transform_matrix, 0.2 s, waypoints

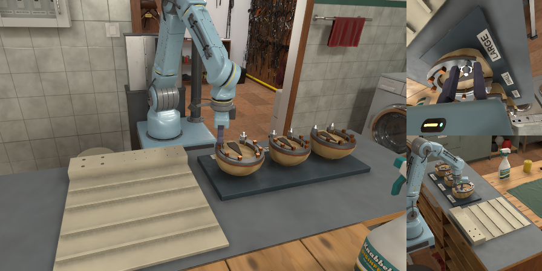R 452 108 119, 0 2 -100, -93 37 1, 28. Base. Camera 1159 -196 486, -85 30 -44, 31 95 3
matrix: -0.365 -0.931 -0.005 0.452 -0.931 0.365 0.016 0.108 -0.013 0.011 -1.000 0.119; gripper: 0.028
base: 0.000 0.000 0.000

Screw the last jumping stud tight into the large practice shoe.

matrix: 0.064 -0.998 -0.007 0.452 -0.998 -0.064 0.020 0.102 -0.020 0.005 -1.000 0.120
